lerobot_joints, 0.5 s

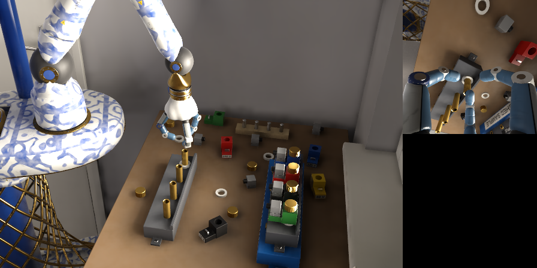R joints 2 23 -10 131 9 26 -1, 393 -66 918, 1 0 -100, 95 -32 1, 40, tips 0 -28 132, 24 14 132, -24 14 133. Torso joints 586. Base. Camera 299 -1220 1758, 10 81 -58, 99 -13 0
{"j1.pos": 2.0, "j2.pos": 22.7, "j3.pos": -10.2, "j4.pos": 131.5, "j5.pos": 8.7, "j6.pos": 25.9, "j7.pos": -0.7, "grip.pos": 28, "thumb_x.pos": 0.0, "thumb_y.pos": -27.9, "thumb_z.pos": 132.4, "index_x.pos": 24.5, "index_y.pos": 13.6, "index_z.pos": 132.5, "middle_x.pos": -23.9, "middle_y.pos": 13.9, "middle_z.pos": 132.7, "t1.pos": 585.7, "forward.pos": 0.0, "left.pos": 0.0, "turn_left.pos": 0.0}

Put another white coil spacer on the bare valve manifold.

{"j1.pos": -15.8, "j2.pos": 29.6, "j3.pos": -7.4, "j4.pos": 131.6, "j5.pos": 11.6, "j6.pos": 19.4, "j7.pos": 16.9, "grip.pos": 28, "thumb_x.pos": 0.0, "thumb_y.pos": -27.2, "thumb_z.pos": 132.4, "index_x.pos": 24.3, "index_y.pos": 13.5, "index_z.pos": 132.5, "middle_x.pos": -24.0, "middle_y.pos": 14.0, "middle_z.pos": 132.6, "t1.pos": 585.7, "forward.pos": 0.1, "left.pos": 0.2, "turn_left.pos": 0.0}
